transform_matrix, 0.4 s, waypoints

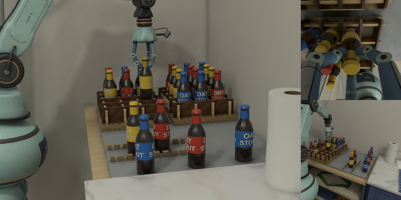R 502 116 230, 0 -1 -100, -51 -86 1, 19, tips 0 -17 145, 15 9 146, -16 10 146. Base. Camera 226 -1505 511, 17 95 -25, 98 -18 -3
matrix: 0.859 -0.512 -0.001 0.502 -0.512 -0.859 -0.006 0.116 0.002 0.005 -1.000 0.230; gripper: 0.019; thumb: 0.000 -0.017 0.145; index: 0.015 0.009 0.146; middle: -0.016 0.010 0.146
base: 0.000 0.000 0.000

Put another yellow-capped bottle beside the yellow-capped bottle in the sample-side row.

matrix: 0.863 -0.505 0.003 0.503 -0.505 -0.863 -0.003 0.116 0.004 0.001 -1.000 0.185; gripper: 0.024; thumb: 0.000 0.013 0.126; index: -0.021 -0.012 0.114; middle: 0.020 -0.012 0.115
